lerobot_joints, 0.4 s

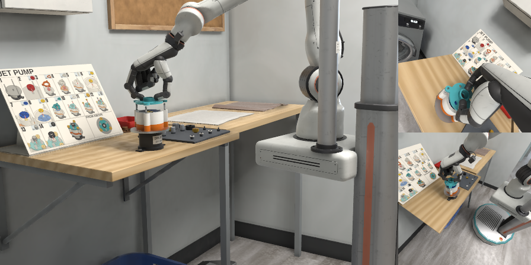R joints -48 -2 119 -24 31 16, 435 404 1003, 2 1 -100, 81 59 2, 17, tips 24 40 154, 25 91 156, 9 64 89, -14 61 79, -32 60 72. Torso joints 462. Base. Camera -777 1357 1174, 71 -68 -18, -70 -72 -2
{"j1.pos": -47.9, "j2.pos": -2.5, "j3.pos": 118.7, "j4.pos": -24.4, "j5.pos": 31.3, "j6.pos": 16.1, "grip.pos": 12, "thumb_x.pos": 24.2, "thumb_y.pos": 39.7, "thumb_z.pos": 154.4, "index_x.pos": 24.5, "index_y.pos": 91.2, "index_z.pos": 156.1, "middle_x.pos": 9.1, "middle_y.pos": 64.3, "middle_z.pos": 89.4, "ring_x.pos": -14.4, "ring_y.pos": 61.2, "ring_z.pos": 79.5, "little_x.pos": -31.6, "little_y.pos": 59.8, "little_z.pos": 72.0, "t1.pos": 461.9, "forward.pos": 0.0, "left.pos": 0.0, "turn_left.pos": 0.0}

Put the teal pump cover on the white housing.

{"j1.pos": -47.9, "j2.pos": -2.1, "j3.pos": 118.6, "j4.pos": -24.9, "j5.pos": 31.5, "j6.pos": 17.4, "grip.pos": 1, "thumb_x.pos": 25.1, "thumb_y.pos": 46.9, "thumb_z.pos": 152.2, "index_x.pos": 25.6, "index_y.pos": 84.3, "index_z.pos": 153.6, "middle_x.pos": 9.1, "middle_y.pos": 64.4, "middle_z.pos": 89.4, "ring_x.pos": -14.5, "ring_y.pos": 61.5, "ring_z.pos": 79.2, "little_x.pos": -31.0, "little_y.pos": 59.8, "little_z.pos": 72.2, "t1.pos": 462.0, "forward.pos": 0.0, "left.pos": 0.0, "turn_left.pos": 0.0}
